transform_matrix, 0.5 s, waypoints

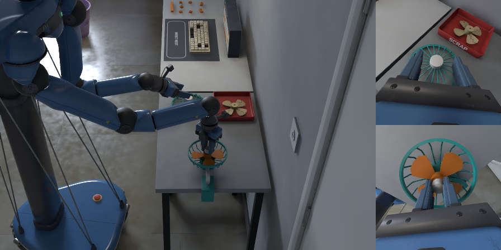R 648 -15 866, 0 0 -100, 87 -50 0, 23. L 501 363 848, 68 49 -55, 59 -81 0, 62. Camera 729 -1404 2251, -9 74 -67, 99 13 1
right matrix: 0.499 0.867 0.004 0.648 0.867 -0.499 0.002 -0.015 0.004 0.003 -1.000 0.866; gripper: 0.023
left matrix: 0.445 0.586 0.677 0.501 0.323 -0.810 0.489 0.363 0.836 0.001 -0.549 0.848; gripper: 0.062

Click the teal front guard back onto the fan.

right matrix: 0.847 0.531 0.004 0.648 0.531 -0.847 0.008 -0.015 0.007 -0.005 -1.000 0.867; gripper: 0.000
